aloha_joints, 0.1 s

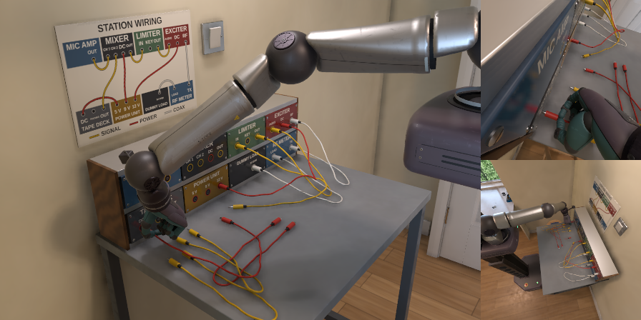R joints -16 98 51 45 88 -70 -8, 635 293 31, 35 26 -90, -6 -95 -30, 0, tips 17 37 107, 19 52 109, 7 46 62, -10 43 55, -22 42 50. Torso joints 849. Base. Camera -76 785 594, 61 -68 -41, -76 -65 -3
[-0.287, 1.710, 0.894, 0.787, 1.540, -1.223, -0.146, 0.00, 0.017, 0.037, 0.107, 0.019, 0.052, 0.109, 0.007, 0.046, 0.062, -0.010, 0.043, 0.055, -0.022, 0.042, 0.050, 0.849, 0.000, 0.000, 0.000]

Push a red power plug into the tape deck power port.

[-0.289, 1.711, 0.896, 0.774, 1.542, -1.223, -0.157, 0.00, 0.019, 0.049, 0.100, 0.022, 0.040, 0.101, 0.007, 0.046, 0.063, -0.010, 0.043, 0.055, -0.022, 0.042, 0.051, 0.849, 0.000, 0.000, 0.000]
